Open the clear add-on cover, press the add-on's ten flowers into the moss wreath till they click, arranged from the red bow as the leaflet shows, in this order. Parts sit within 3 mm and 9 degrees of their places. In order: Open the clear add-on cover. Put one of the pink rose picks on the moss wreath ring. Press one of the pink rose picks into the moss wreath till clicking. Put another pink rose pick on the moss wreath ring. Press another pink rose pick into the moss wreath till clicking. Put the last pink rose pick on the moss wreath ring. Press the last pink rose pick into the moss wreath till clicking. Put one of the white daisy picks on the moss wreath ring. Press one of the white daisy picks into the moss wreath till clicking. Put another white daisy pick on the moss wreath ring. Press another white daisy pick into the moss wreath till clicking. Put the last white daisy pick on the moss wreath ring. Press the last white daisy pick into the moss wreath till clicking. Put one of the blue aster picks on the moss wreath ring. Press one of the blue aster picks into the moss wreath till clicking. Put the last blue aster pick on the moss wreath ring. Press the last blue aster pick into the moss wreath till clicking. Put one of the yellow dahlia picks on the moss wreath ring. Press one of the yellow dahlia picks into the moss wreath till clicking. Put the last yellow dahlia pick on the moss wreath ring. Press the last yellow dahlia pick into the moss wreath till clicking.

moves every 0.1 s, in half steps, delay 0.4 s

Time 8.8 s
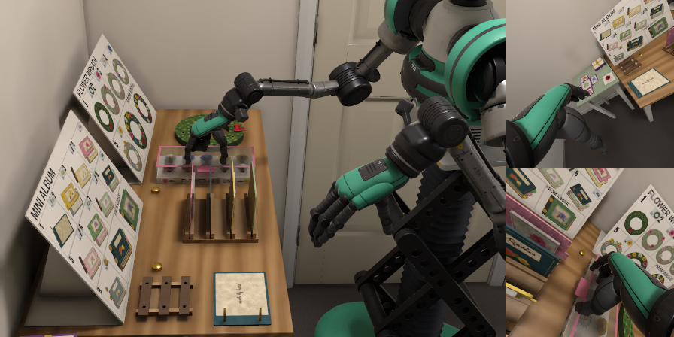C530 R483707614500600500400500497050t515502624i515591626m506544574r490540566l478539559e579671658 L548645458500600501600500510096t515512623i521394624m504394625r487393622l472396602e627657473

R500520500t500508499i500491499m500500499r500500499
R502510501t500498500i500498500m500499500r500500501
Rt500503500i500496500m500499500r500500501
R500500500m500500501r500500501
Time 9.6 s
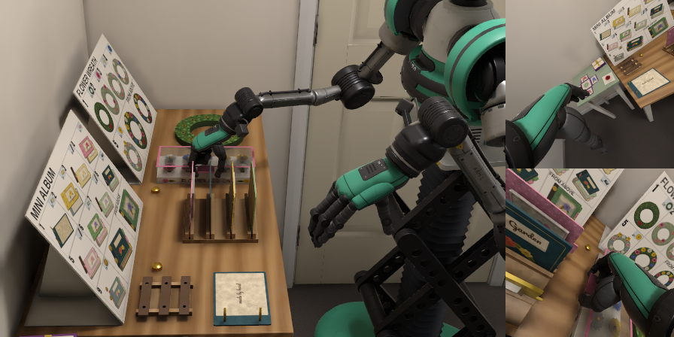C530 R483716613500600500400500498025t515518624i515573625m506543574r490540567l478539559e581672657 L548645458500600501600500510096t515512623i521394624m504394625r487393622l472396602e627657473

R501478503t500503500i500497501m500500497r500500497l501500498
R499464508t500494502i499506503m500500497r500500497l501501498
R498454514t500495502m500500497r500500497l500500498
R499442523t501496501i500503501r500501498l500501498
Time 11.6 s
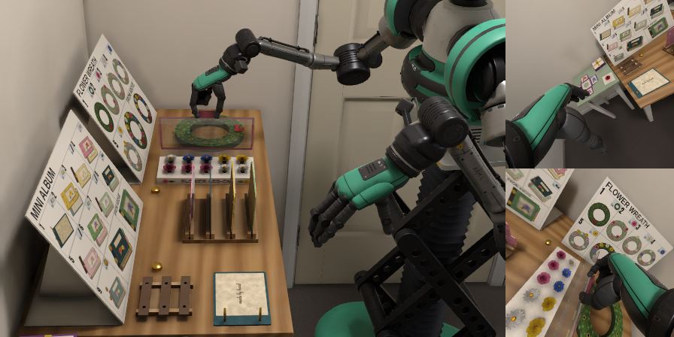C530 R482689645500600500400500498021t515522625i515572626m506543574r490541566l479539559e582664676 L548645458500600501600500510096t515512623i521394624m504394625r487393622l472396602e627657473

R499514548
R500514537
R500508522
hold
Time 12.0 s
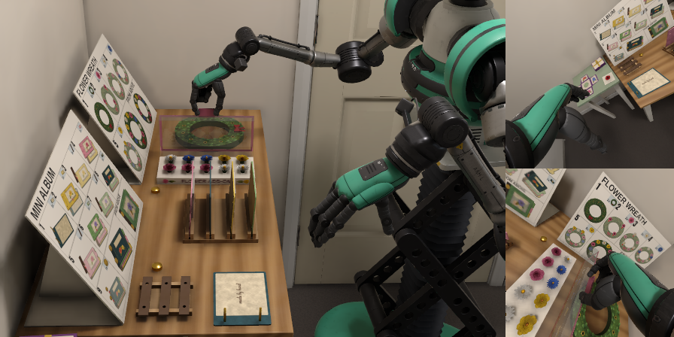C530 R482689651500600500400500498021t515522625i515572626m506543574r490541566l479539559e583663678 L548645458500600501600500510096t515512623i521394624m504394625r487393622l472396602e627657473

hold
hold
R499484493500494500500t500495500i500504500
R495474485500488500500t500491500i500508500
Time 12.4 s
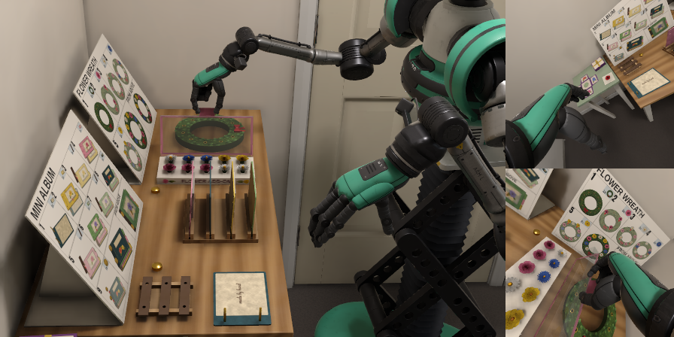C530 R482692658500600500400500498021t515522625i515572626m506543574r490541566l479539559e586662681 L548645458500600501600500510096t515512623i521394624m504394625r487393622l472396602e627657473

R490482467500482500500
R486504451500478500500
R485522437500472500500
R484530435500466500500
R484536435500464500500
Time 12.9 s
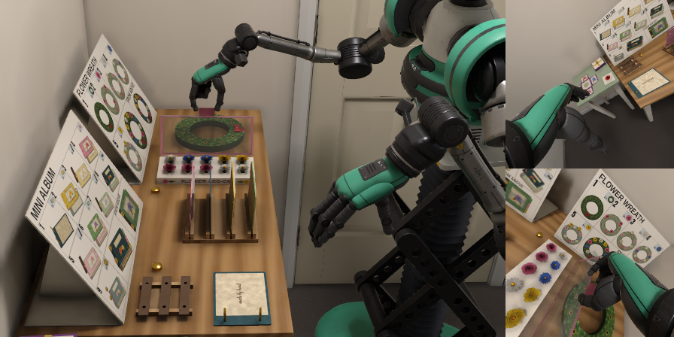C530 R481689656500600500400500492029t515516625i515578626m506543574r490541566l479539559e584661681 L548645458500600501600500510096t515512623i521394624m504394625r487393622l472396602e627657473

R483536438499464502500
R480536439499464502500
R480538439499464502500
R479542437500464500500
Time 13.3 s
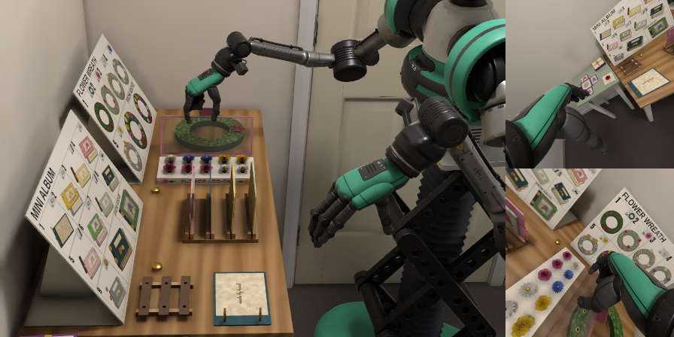C530 R478693644500600500404500472034t515513625i515580626m506543574r490541566l479539559e580661677 L548645458500600501600500510096t515512623i521394624m504394625r487393622l472396602e627657473

R478544439500468500500
R482544455500474500500
R489540474499482502500
R496526490
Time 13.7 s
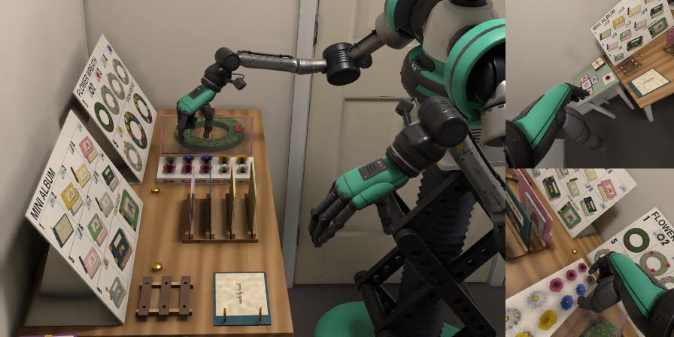C530 R474701631500600500414500449034t515513625i515580626m506543574r490541566l479539559e574661671 L548645458500600501600500510096t515512623i521394624m504394625r487393622l472396602e627657473

hold
R499500502500500500500
hold
hold
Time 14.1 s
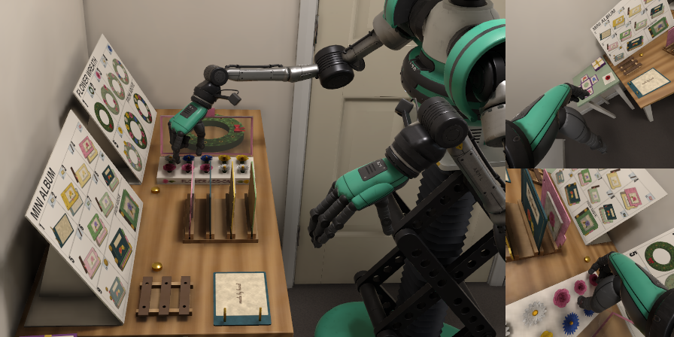C530 R471710623500600500424500435034t515513625i515580626m506543574r490541566l479539559e568661663 L548645458500600501600500510096t515512623i521394624m504394625r487393622l472396602e627657473

hold
hold
R504512502t500507500i500495500
R504526502
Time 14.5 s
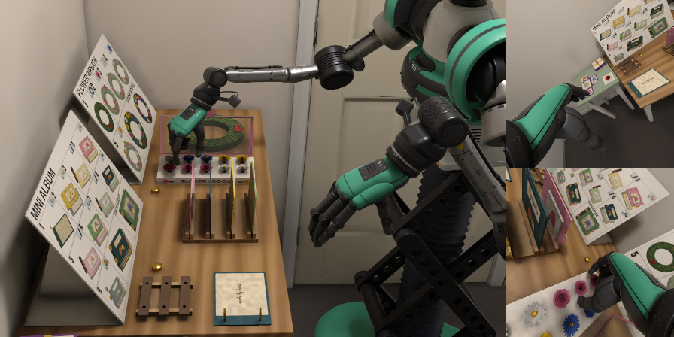C530 R471710623500600500424500435034t515513625i515580626m506543574r490541566l479539559e567661663 L548645458500600501600500510096t515512623i521394624m504394625r487393622l472396602e627657473

R504532502i500495500
R502526501t500505500i500493500
R500520500t500504500i500493500
R500512500t500504500i500493500
Rt500505499i500493499
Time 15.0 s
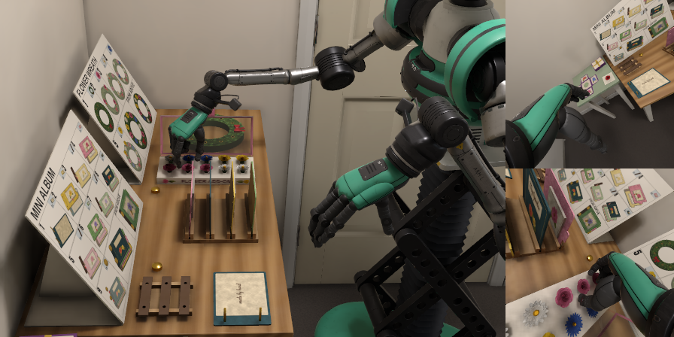C530 R471714624500600500424500435026t515519625i515576626m506543574r490541566l479539559e568661662 L548645458500600501600500510096t515512623i521394624m504394625r487393622l472396602e627657473

Rt500505500i500493500
R500500500t500501499i500497499
Rt500505499i501493498l500500499
Rt500509498i501489497m500500497r500500497l501500497
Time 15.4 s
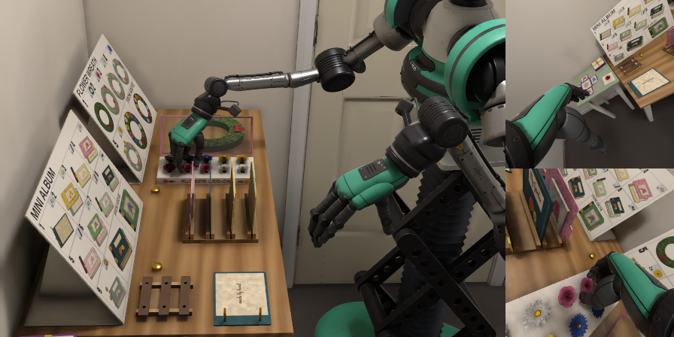C530 R471717624500600500424500435018t516523625i516569626m506543574r490541566l479539559e568662661 L548645458500600501600500510096t515512623i521394624m504394625r487393622l472396602e627657473

Rt500511498i501489497
Rm500500497
Rt501512497m500500497r499500497l501500497
Rm500500497
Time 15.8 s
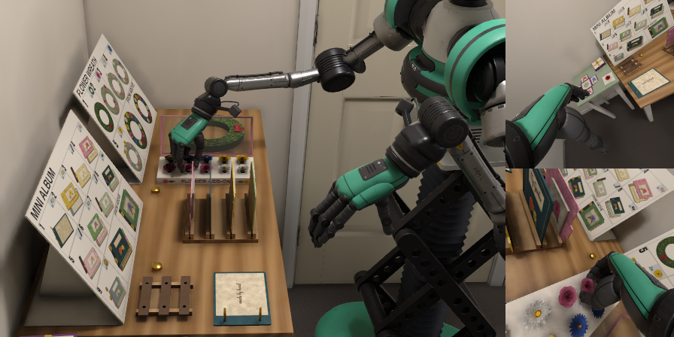C530 R471717624500600500424500435016t515524624i516566625m507543574r490541566l479539559e568662661 L548645458500600501600500510096t515512623i521394624m504394625r487393622l472396602e627657473

R501488503i502489497m500500497r500500497
R500466504m500500497r500501497l500500498
R502440516m500500497
R506420531i501488497m500500497r500501497l500501498
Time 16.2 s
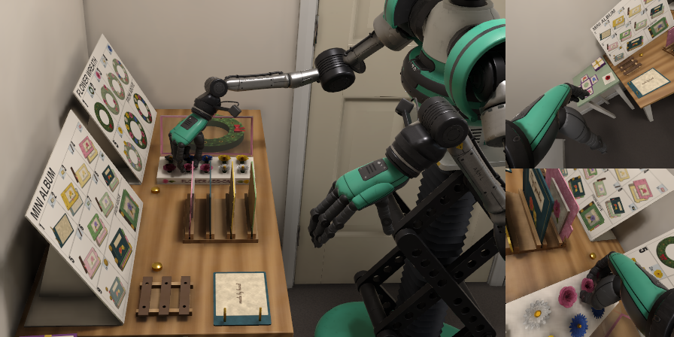C530 R471717624500600500424500435015t515525624i515566625m507543570r490541562l479539555e568662661 L548645458500600501600500510096t515512623i521394624m504394625r487393622l472396602e627657473

R514412549
R519414562m500501498r500501498l500501499
R524420571
R528428579
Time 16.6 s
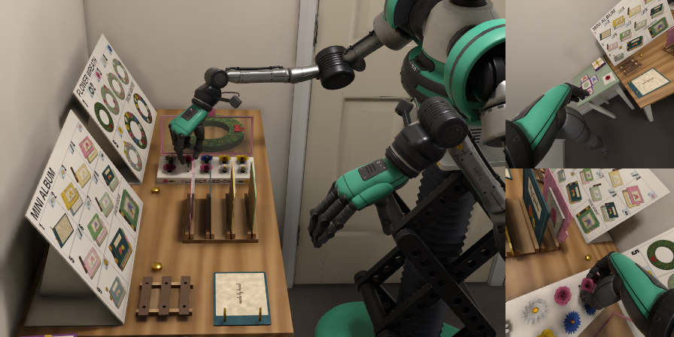C530 R471709626500600500424500435015t515525624i516566625m507543566r490541559l479539553e568661663 L548645458500600501600500510096t515512623i521394624m504394625r487393622l472396602e627657473

R531438587m500501499r499501499l500501499
R535450593
R535462597
R537476602
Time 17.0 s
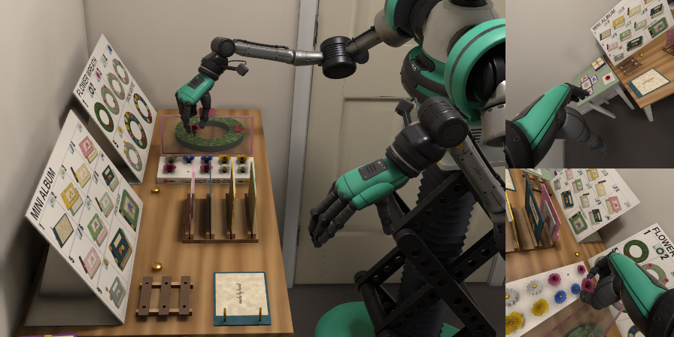C530 R476692638500600500424500435015t515525624i515566625m507544564r490542557l479540552e571658674 L548645458500600501600500510096t515512623i521394624m504394625r487393622l472396602e627657473

R539494603498500499500
R539512603
R536528600
R536542595
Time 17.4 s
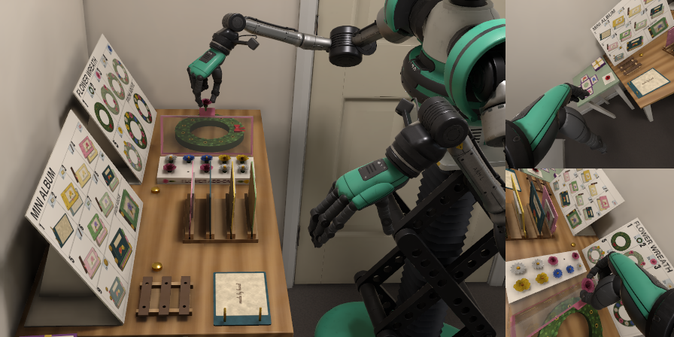C530 R482683656500600500424500435016t515525624i515566625m507545563r490543556l478541551e578654685 L548645458500600501600500510096t515512623i521394624m504394625r487393622l472396602e627657473

R535556586
R532570579
R527578570
R525584558
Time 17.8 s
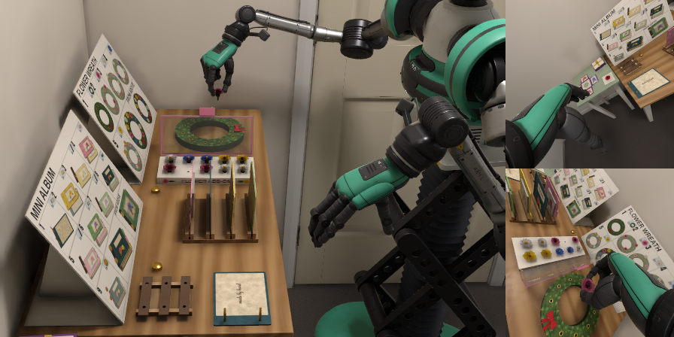C530 R490685677499600499424499435016t515525624i515566625m507545563r490543556l478541551e588651693 L548645458500600501600500510096t515512623i521394624m504394625r487393622l472396602e627657473

R519580543
R515568526
R508544512
R505520504
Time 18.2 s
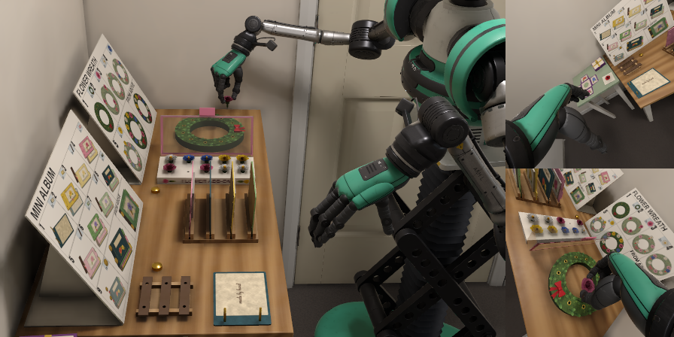C530 R497699692500600499424499435016t515525624i515566625m507545563r490543556l478541551e594652695 L548645458500600501600500510096t515512623i521394624m504394625r487393622l472396602e627657473

hold
hold
hold
hold
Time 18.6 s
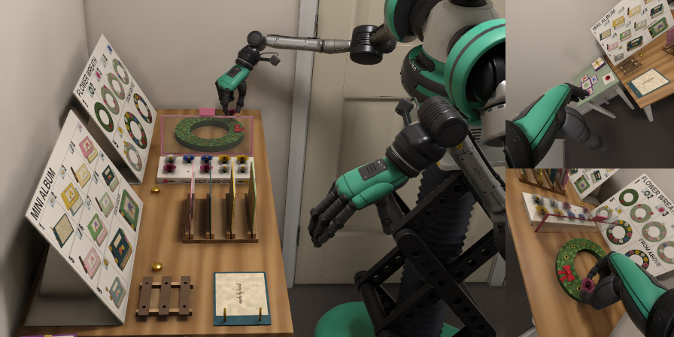C530 R499711697500600499424499435016t515525624i515566625m507545563r490543556l478541551e595655693 L548645458500600501600500510096t515512623i521394624m504394625r487393622l472396602e627657473

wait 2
R500500500
R501504498
R501506498
R503506497
R503506499
R503508499
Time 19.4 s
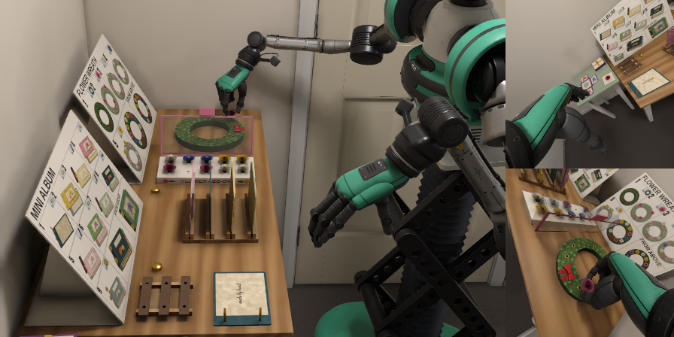C530 R499712697500600500424500435016t515525624i515566625m507545563r490543556l478541551e595655693 L548645458500600501600500510096t515512623i521394624m504394625r487393622l472396602e627657473

R500508500
R501508498
R500506500
R501508498
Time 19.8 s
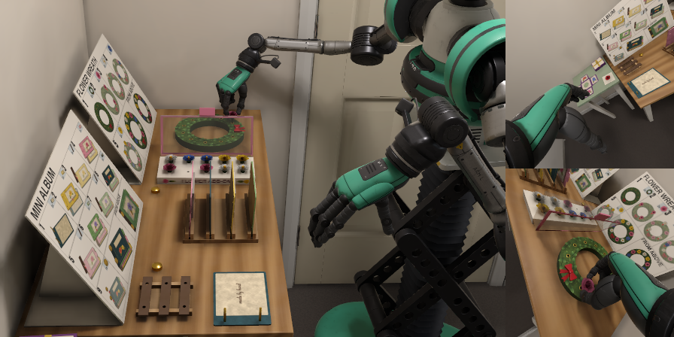C530 R500713697500600500424500435016t515525624i515566625m507545563r490543556l478541551e595655692 L548645458500600501600500510096t515512623i521394624m504394625r487393622l472396602e627657473

R500508500
R500510500
R500512500
R500512500
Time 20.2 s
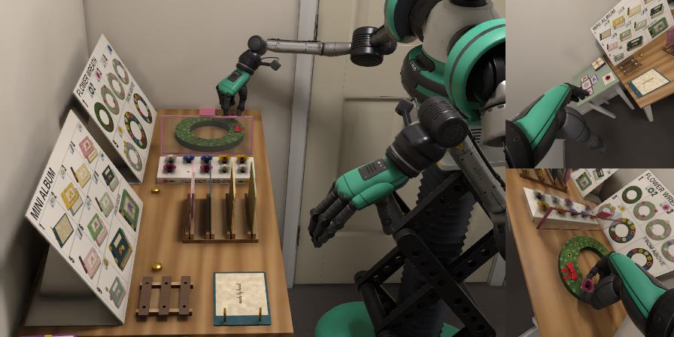C530 R500715697500600500424500435016t515525624i515566625m507545563r490543556l478541551e595656692 L548645458500600501600500510096t515512623i521394624m504394625r487393622l472396602e627657473

R500510500
R500500500
hold
hold
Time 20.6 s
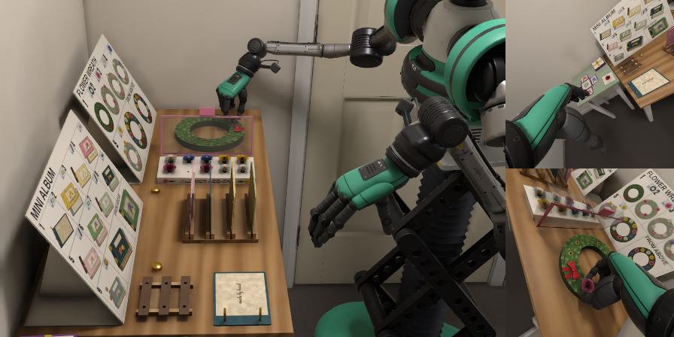C530 R500717697500600500424500435016t515525624i515565625m507545563r490543556l478541551e595657691 L548645458500600501600500510096t515512623i521394624m504394625r487393622l472396602e627657473

hold
hold
hold
R500498500t500507499i501493498
